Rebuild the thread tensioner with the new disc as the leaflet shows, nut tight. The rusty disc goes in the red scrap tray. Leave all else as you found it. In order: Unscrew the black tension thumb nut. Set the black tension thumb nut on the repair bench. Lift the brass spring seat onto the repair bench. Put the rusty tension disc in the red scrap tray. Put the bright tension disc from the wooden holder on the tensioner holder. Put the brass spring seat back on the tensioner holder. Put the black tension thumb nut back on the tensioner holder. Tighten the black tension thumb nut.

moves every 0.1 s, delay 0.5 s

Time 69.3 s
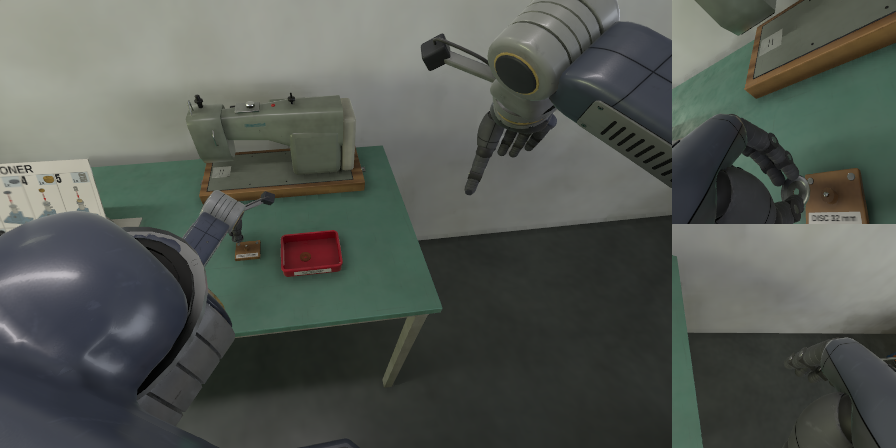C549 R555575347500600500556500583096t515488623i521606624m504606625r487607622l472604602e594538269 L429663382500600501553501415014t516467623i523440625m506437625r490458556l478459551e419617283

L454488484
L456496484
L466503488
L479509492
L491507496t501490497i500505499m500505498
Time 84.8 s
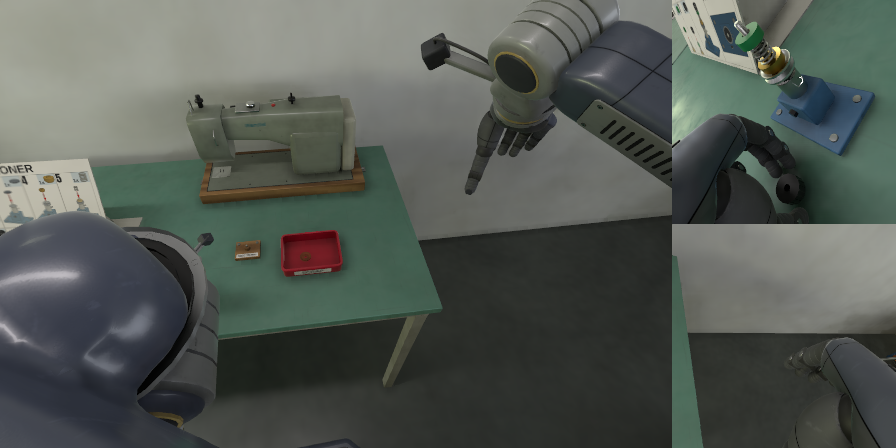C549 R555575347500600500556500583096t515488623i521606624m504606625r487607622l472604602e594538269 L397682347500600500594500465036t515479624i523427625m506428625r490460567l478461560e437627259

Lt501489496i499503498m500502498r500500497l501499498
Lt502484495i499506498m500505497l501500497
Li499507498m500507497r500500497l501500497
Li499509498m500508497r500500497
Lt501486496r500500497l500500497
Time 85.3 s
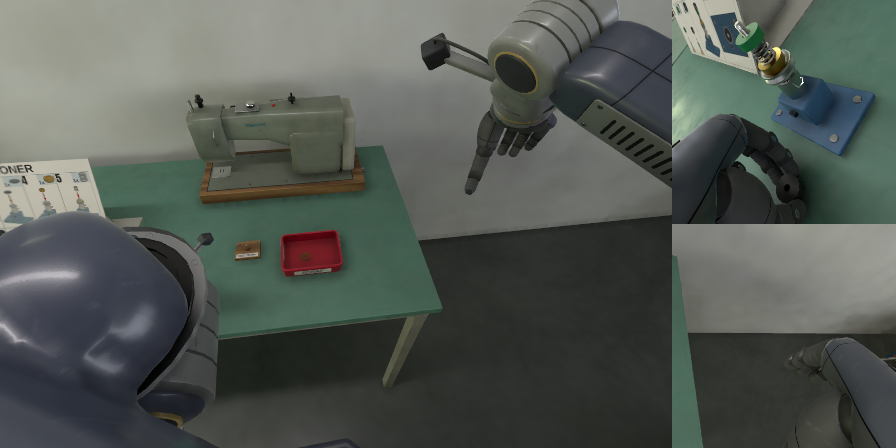C549 R555575347500600500556500583096t515488623i521606624m504606625r487607622l472604602e594538269 L397682347500600500594500465020t515471625i524437626m506437626r490460567l478461560e437627259

Lr500500497
Lr500500497l500500498
Lr500499497l500499498
L500498498
L500493498
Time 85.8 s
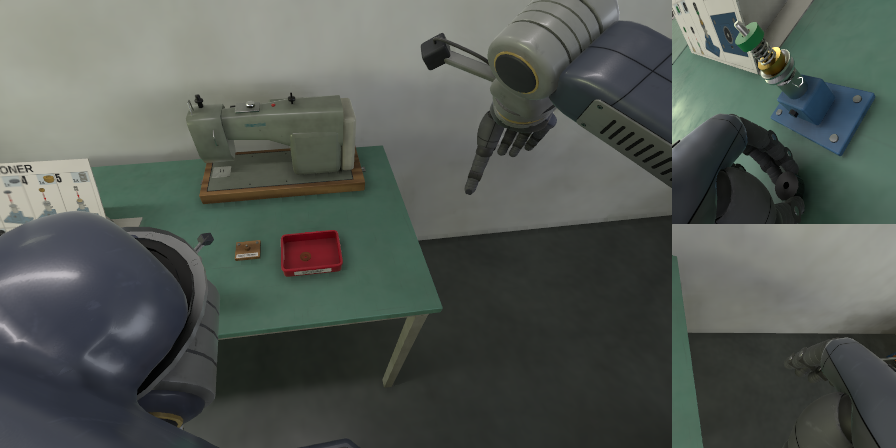C549 R555575347500600500556500583096t515488623i521606624m504606625r487607622l472604602e594538269 L397682347500600500594500465018t515469624i524436625m506436625r490460562l479461556e437627259

L500487499500498500500r499499498l500499499
L500479499500492500500
L500473499500486500500
L501469499500483500500r500499499l500499499
L501468499500483500500
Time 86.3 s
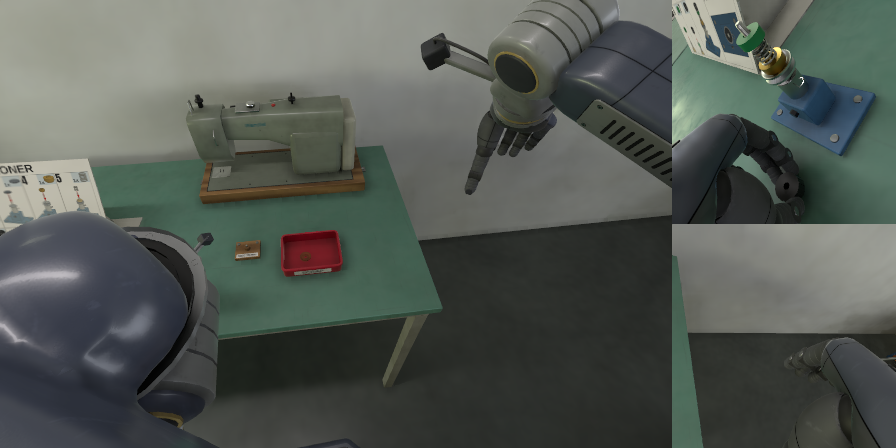C549 R555575347500600500556500583096t515488623i521606624m504606625r487607622l472604602e594538269 L397682346500600500594500465018t515469624i524436625m506436624r490459558l479460553e437627259

L500468499500483500500
L500468499500482500500
L500468499500482500500
L499468500500483500500
L496470505500483500500
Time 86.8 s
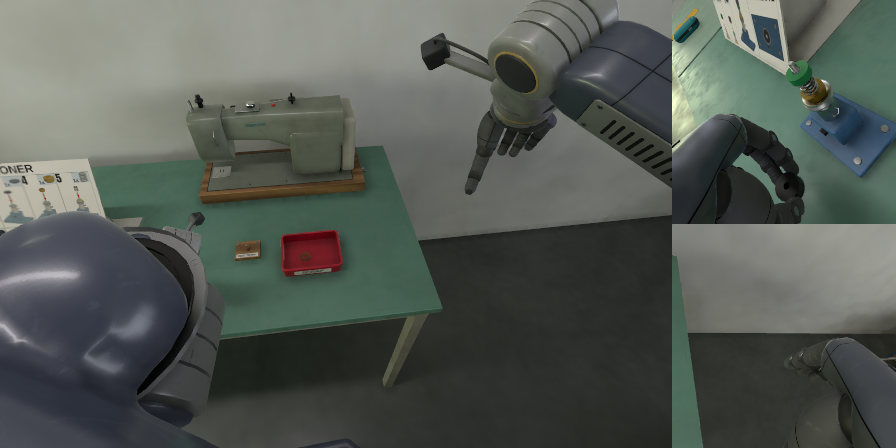C549 R555575347500600500556500583096t515488623i521606624m504606625r487607622l472604602e594538269 L397669347500600500599500486018t515469624i524436625m506436624r490458556l478458551e434627263

L493474512499483500500
L490482519499483499500
L488490525500483499500e486477540
L487495527500483500500e486473538
L486497525500483501500e488471536
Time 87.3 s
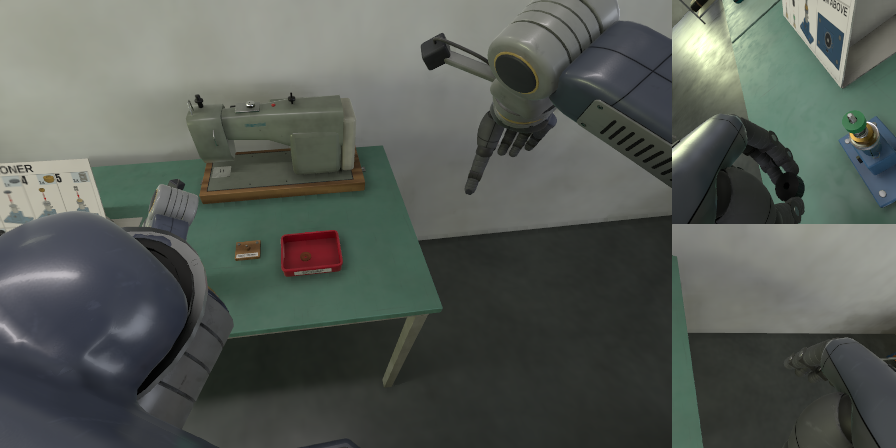C549 R555575347500600500556500583096t515488623i521606624m504606625r487607622l472604602e594538269 L397651347500600500598500519018t515469624i524436625m506436624r490458556l478458551e426623275

L488499522501486500500e494475531
L491501518501490500500e497480525
L494505511e498487515
L497507504e499494506
L498505500
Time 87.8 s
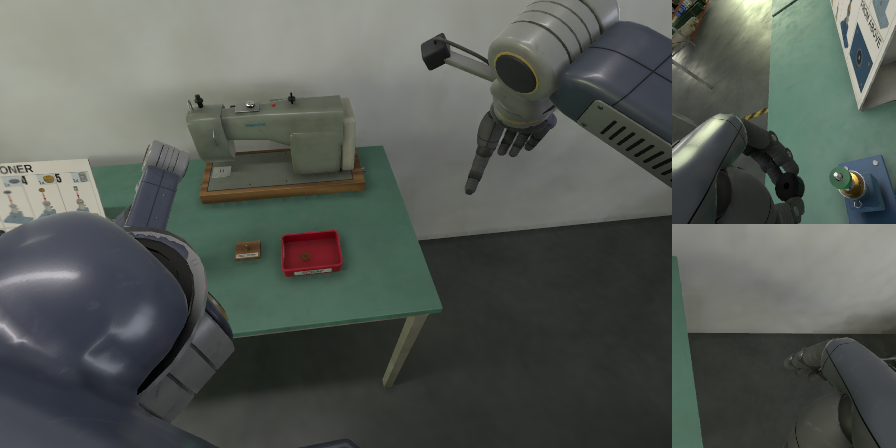C549 R555575347500600500556500583096t515488623i521606624m504606625r487607622l472604602e595538269 L390645360500600499587500550018t515469624i524436625m506436624r490458556l478458551e417611295

hold
hold
hold
L502503498
L503507498
